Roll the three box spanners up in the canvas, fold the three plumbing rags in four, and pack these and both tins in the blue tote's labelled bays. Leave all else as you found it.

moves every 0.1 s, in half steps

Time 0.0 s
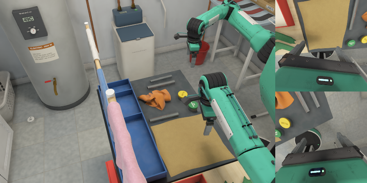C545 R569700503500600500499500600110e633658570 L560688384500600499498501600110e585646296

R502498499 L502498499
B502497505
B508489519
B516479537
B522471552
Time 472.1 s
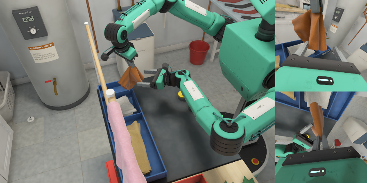C545 R488667454522595522430500571008e531615518 L497690458409524535536500593088e569660351

L510498515500478500500e472500548
L508498517500472500500
L504498515500470500500
L503500513499468498500
L499498511500466500500e470504571
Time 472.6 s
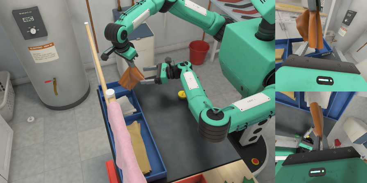C545 R488667454522595522430500571008e531615518 L499690462404524511512500599088e561661365

L498498510500468500500
L499498506500480500500
hold
hold
hold
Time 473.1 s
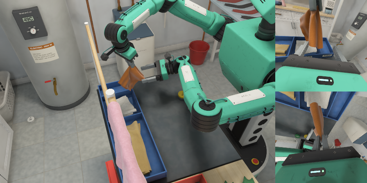C545 R488667454522595522430500571008e531615518 L498690463403524496496500600088e558662374

hold
hold
hold
L502498499
hold
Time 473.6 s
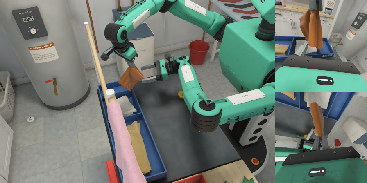C545 R488667454522595522430500571008e531615518 L498690463403524497496500600088e558662374

hold
hold
hold
hold
L498498501500486500500
L494496502500474500500
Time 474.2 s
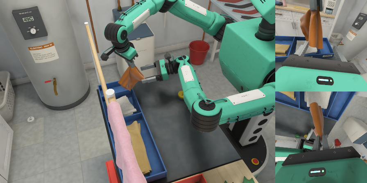C545 R488666454522595522430500571008e531615518 L497690463403524493493500600088e557662376

L494496505500468500500
L494496502500466500500e486502563
Re501504492 L494498502500466500500
L496496501500470500500
L500496500500482500500
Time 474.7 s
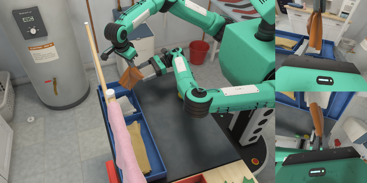C545 R488666455522595522430500571008e531614518 L495690463410524465464500593088e553663392

hold
L502498496500498500500
L503498497500500500495
L503498500
L503498500500500500495
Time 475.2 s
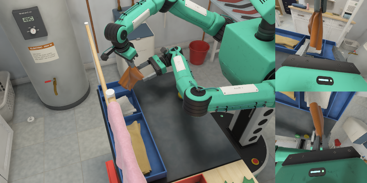C545 R488667454522595522430500571008e531615518 L495690463411524462461500592083e553664393

hold
L502498499500500500495
hold
L502496499500500500495
hold
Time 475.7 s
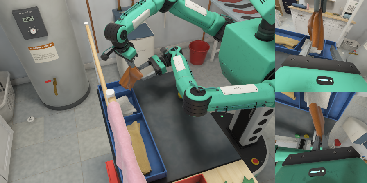C545 R488667454522595522430500571008e531615518 L495690463411525462461500592068e553664393

L504498499501500502495
hold
L502498499500500500495
hold
L503498500500500500495
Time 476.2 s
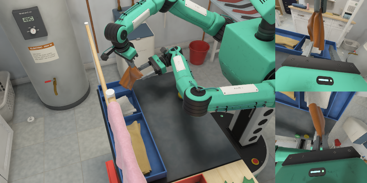C545 R488667454522595522430500571008e531615518 L495690463411524462461500592058e553664393

hold
L503498497500500500495
hold
L502498499500500500495
hold
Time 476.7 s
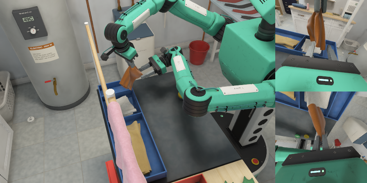C545 R488667454522595522430500571008e531615518 L495690463411525462461500592043e553664393

L503498500500500500495
hold
L504498499500500500495
hold
L502498499500500503495
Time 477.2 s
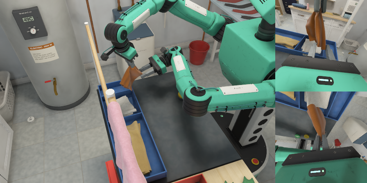C545 R488667454522595522430500571008e531615518 L495690464411525462461500592033e553664393

hold
L502498499500500500495
hold
L503496497500500500495
hold
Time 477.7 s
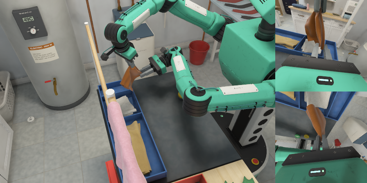C545 R488667454522595522430500571008e531615518 L495690463411524462461500592018e553664393

L503498500500500500495
hold
L502498499500500500496
hold
L503498497500500500497
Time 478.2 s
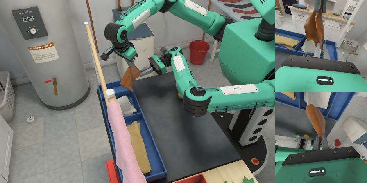C545 R488667455522595522430500571008e531615518 L495690463411524462461500592007e553664393

hold
L503498500
hold
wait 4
L503498497
hold
